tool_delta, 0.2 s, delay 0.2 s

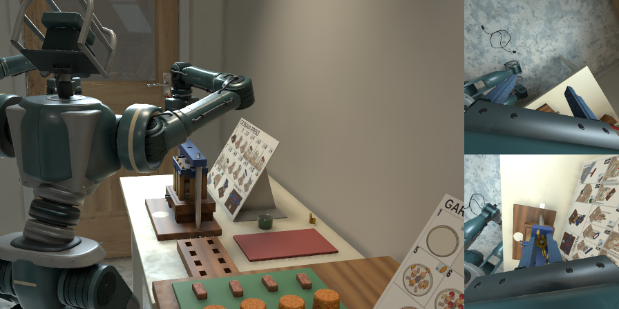R -158 395 1765, 1 100 0, 78 -1 62, 20. L -582 351 1854, 0 100 0, 60 0 80, 98. Base. Camera 658, 1 26 97, 100 -3 0

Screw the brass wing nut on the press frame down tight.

R499500503500499543492 L500500500 B500500500
